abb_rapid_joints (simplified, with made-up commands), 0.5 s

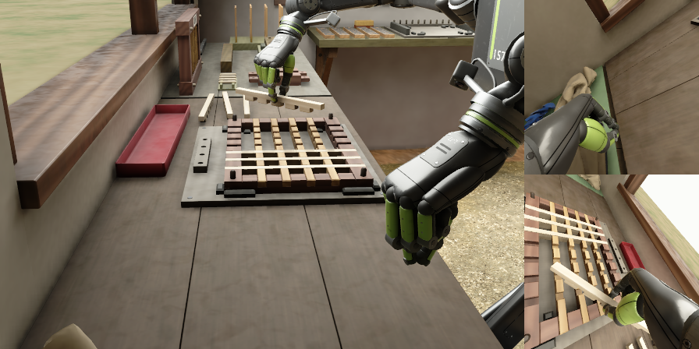R joints 37 93 -43 108 105 -50 -25, 411 -400 82, 0 -1 -100, 81 59 -1, 1, tips 15 36 124, 16 60 125, 7 45 63, -10 42 56, -22 42 51. L joints 98 84 -102 121 64 -58 45, 443 356 85, -1 -1 -100, -100 -1 1, 0, tips 14 -38 123, 19 -49 125, 6 -44 68, -10 -41 60, -21 -40 55. Torso joints 372. Base. Camera 706 836 378, -19 -91 -36, -98 20 -1
T_ROB_R: MoveAbsJ [37.4,92.7,-42.7,108.5,104.9,-50.3,-25.4], v10, fine, tool0;
T_ROB_R: g_MoveTo 1.2;
T_ROB_R: Set_thumb [15.3,36.4,124.2];
T_ROB_R: Set_index [15.5,60.2,125.4];
T_ROB_R: Set_middle [7.0,45.1,63.1];
T_ROB_R: Set_ring [-10.0,41.9,56.1];
T_ROB_R: Set_little [-21.9,42.0,50.9];
T_ROB_L: MoveAbsJ [98.4,83.6,-102.3,120.6,64.2,-58.1,45.4], v10, fine, tool0;
T_ROB_L: g_MoveTo 0.0;
T_ROB_L: Set_thumb [13.7,-38.1,122.6];
T_ROB_L: Set_index [18.9,-48.6,124.9];
T_ROB_L: Set_middle [6.2,-43.8,68.5];
T_ROB_L: Set_ring [-9.9,-41.1,60.3];
T_ROB_L: Set_little [-21.4,-40.2,54.7];
Set_torso [372.1];
Set_base [0.0,0.0,0.0];

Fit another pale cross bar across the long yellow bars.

T_ROB_R: MoveAbsJ [45.4,77.3,-42.7,109.1,102.3,-64.4,-34.1], v200, fine, tool0;
T_ROB_R: g_MoveTo 0.0;
T_ROB_R: Set_thumb [16.2,47.9,120.1];
T_ROB_R: Set_index [17.6,48.1,121.1];
T_ROB_R: Set_middle [6.9,45.0,63.0];
T_ROB_R: Set_ring [-10.4,41.4,56.7];
T_ROB_R: Set_little [-21.6,42.1,50.7];
T_ROB_L: MoveAbsJ [98.4,83.6,-102.2,120.6,64.2,-58.1,45.3], v10, fine, tool0;
T_ROB_L: Set_thumb [14.6,-40.3,122.0];
T_ROB_L: Set_index [18.7,-50.8,124.9];
T_ROB_L: Set_middle [6.1,-43.8,68.4];
T_ROB_L: Set_ring [-10.0,-41.2,60.3];
T_ROB_L: Set_little [-21.0,-40.3,54.5];
Set_base [0.0,-0.1,0.0];
